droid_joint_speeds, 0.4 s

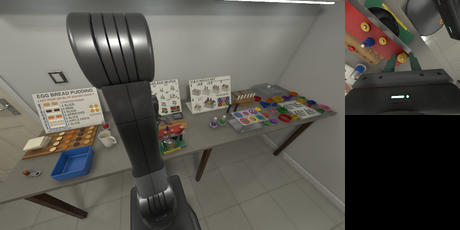R joints -4 16 114 0 50 130, 378 -43 148, -1 0 -100, -81 59 0, 37. Torso joints 474. Base. Camera -88 -23 685, 74 -20 -65, -27 -96 0

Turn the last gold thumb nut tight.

[0.01, 0.01, -0.01, 0.01, 0.00, -2.06, 0.67, 0.000, 0.000, 0.000, 0.000]
